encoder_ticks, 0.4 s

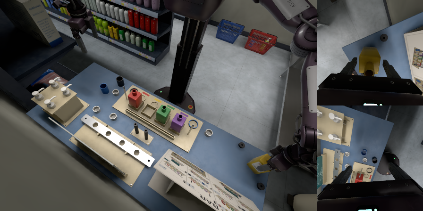R joints 129 54 -137 107 -70 17 -154, 465 -309 300, 0 0 -100, -93 -36 0, 110. L joints 74 54 -125 33 -51 32 -35, 457 636 83, 0 0 -100, 88 -47 0, 78. Torso joints 892. Base. Camera 825 272 719, -48 -25 -84, -53 85 4
3520,2663,487,3267,1250,2239,294,110,2893,2666,627,2422,1468,2412,1655,78,892,0,0,2048

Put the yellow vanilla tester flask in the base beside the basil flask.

3519,2662,487,3266,1250,2239,294,110,2890,2661,625,2413,1470,2421,1654,38,892,0,0,2048
